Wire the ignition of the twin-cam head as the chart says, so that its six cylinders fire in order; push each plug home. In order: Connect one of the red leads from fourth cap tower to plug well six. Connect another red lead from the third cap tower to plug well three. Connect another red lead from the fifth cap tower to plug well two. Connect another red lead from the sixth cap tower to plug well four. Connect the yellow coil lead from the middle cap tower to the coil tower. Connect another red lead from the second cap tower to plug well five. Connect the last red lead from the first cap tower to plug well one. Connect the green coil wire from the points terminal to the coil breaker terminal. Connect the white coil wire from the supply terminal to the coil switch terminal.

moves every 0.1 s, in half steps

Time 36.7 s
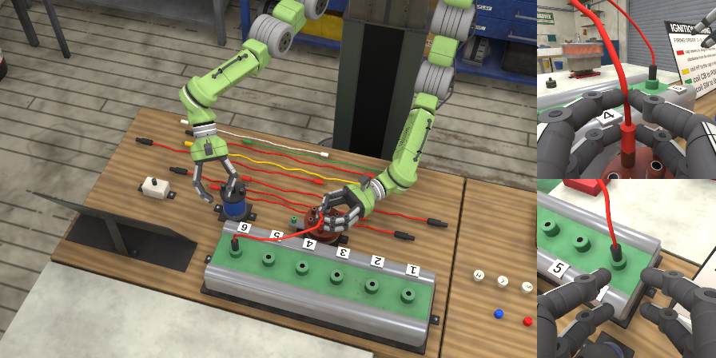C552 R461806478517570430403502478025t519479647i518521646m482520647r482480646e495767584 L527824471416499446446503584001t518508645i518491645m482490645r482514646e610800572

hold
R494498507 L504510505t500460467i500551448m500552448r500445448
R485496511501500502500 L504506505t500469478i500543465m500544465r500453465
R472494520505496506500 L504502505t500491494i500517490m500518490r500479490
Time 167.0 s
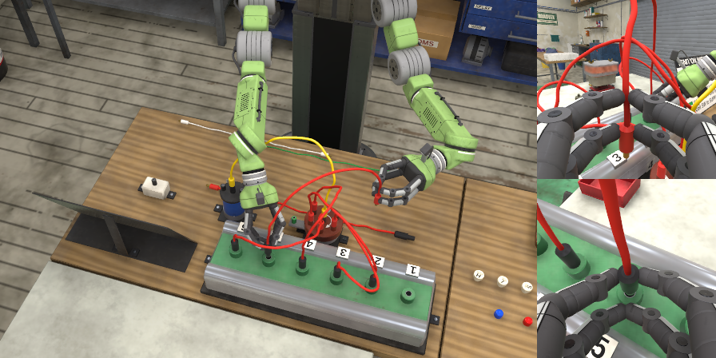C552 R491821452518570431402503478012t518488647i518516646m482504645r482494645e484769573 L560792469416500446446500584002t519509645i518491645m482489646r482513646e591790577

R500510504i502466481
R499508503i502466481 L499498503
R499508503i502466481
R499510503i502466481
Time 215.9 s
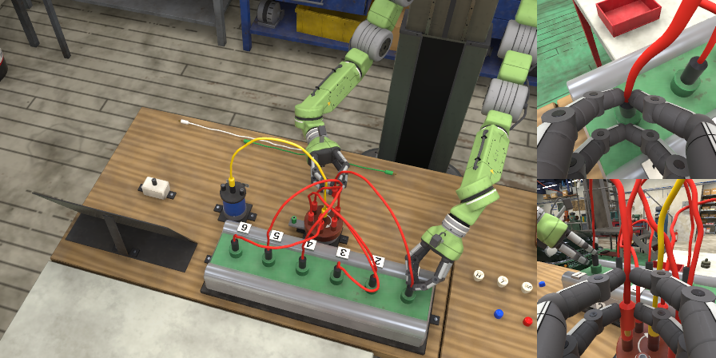C552 R535813490523500403403500477002t519492644i518510646m482512645r482488645e569794609 L579823425449568448432505573002t518509645i518491647m482495646r482504646e642776528

Lt501457465i500558440m500552443r500447441
L504500503t501456464i500558438m500552441r500447439
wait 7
R496504502 Lt500459468i500556444m500550447r500449445
R493508499 Lt500475484i500540472m500534474r500466473
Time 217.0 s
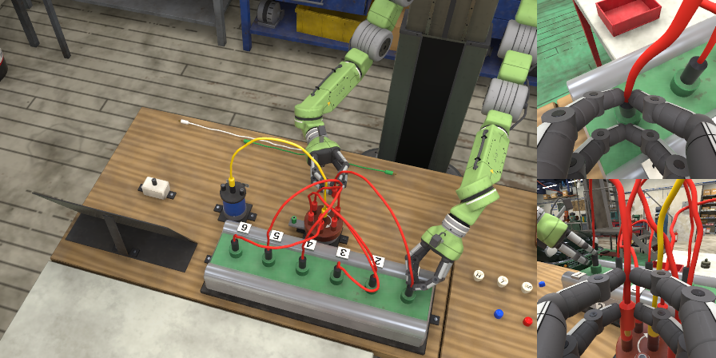C552 R535813490523500403403500477002t519492644i518510646m482512645r482488645e569794608 L579823425449568448432505573002t518509645i518491647m482495646r482504646e642776528

R490510498501500502500 Lt500500498i500506495m500501496r500500496
R490512498 Lt500511501i500489500m500485501r500516500
R490510498 Lt501512501i500487500m500485501r500516501
R491510500503502501500 Lt501512502i500485501
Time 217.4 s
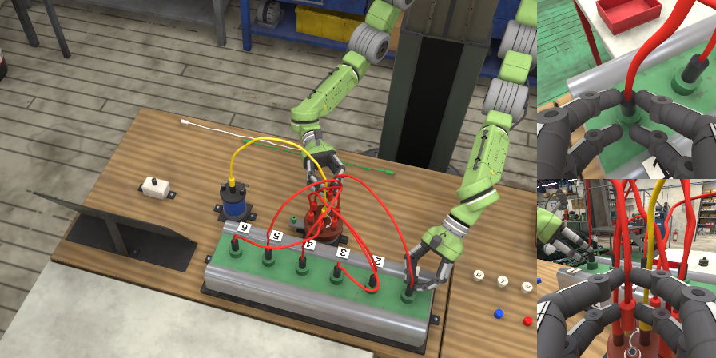C552 R532816489523501403403499477002t519492644i518510646m482512645r482488645e567794606 L580823425449569448432504573016t518517646i518485646m482486646r482514646e642776528

R495506503 Lt500504501i500494501
R499502503500500500500 L504494503i500499500
L508490507t500498500
L516484510
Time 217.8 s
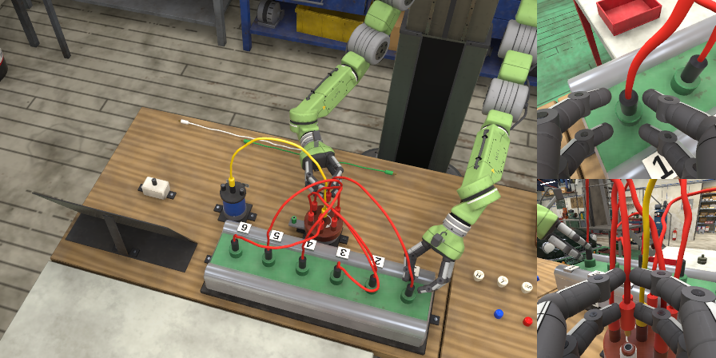C552 R531817489522502403403499478002t519492644i518510646m482512645r482488645e567794606 L580822425449569448432504573027t518521647i518479647m482480647r482520647e643777529

L526474518i500501500
L536464525
Rt499527483 L549454532
L553450537
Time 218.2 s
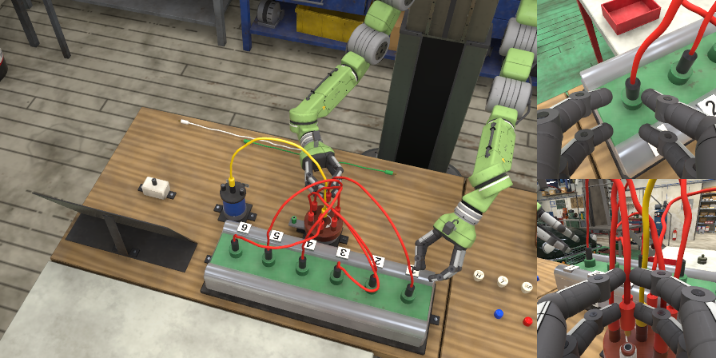C552 R531817489522502403403499478002t519492644i518510646m482512645r482488645e567794606 L586817429449568448432505573025t519520647i518479647m482480647r482520647e647780535

L549454534
Ri500459469 L541460527
L531470519
L519482513
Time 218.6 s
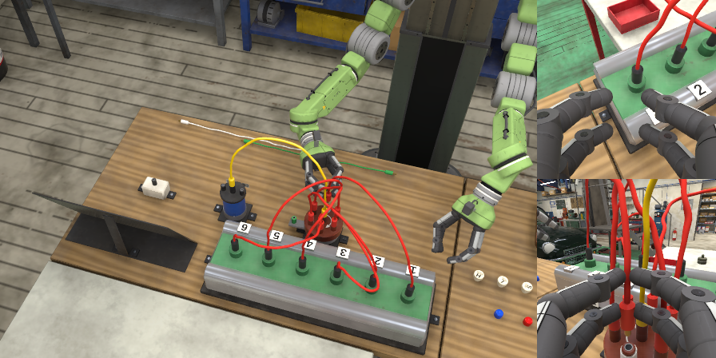C552 R531817489522502403403499478002t519492644i518511646m482512645r482488645e566794606 L596807436449568448432505573025t519520647i518479647m482480647r482520647e652781540

Rm500457471 L511490508
hold
hold
Rr500542471
Ri500459470m500458471
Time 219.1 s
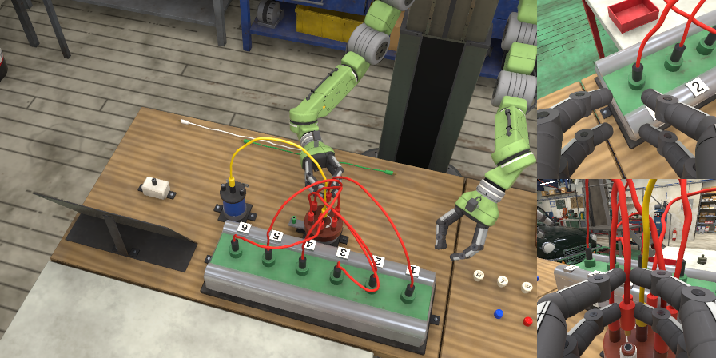C552 R531817489522502403403499478002t519492644i518511646m482512646r482488645e567794606 L598806437449569448432504573025t519520647i518479647m482480647r482520647e653781541

R502504504
R502508504
R502510504r500541471
R501510502
